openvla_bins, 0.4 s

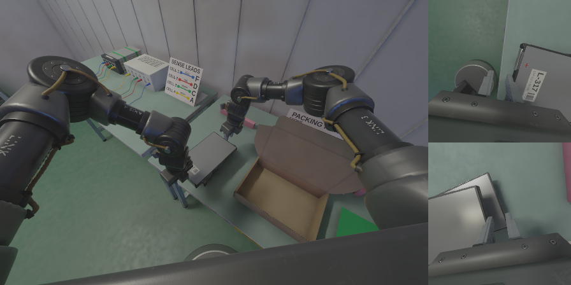R 70 -29 790, -12 52 85, 69 -57 45, 27. L -143 149 650, -12 53 84, 68 -57 46, 27. Camera 695, 0 -63 -78

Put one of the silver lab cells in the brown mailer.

141 172 88 128 158 166 73 107 139 115 128 159 166 73
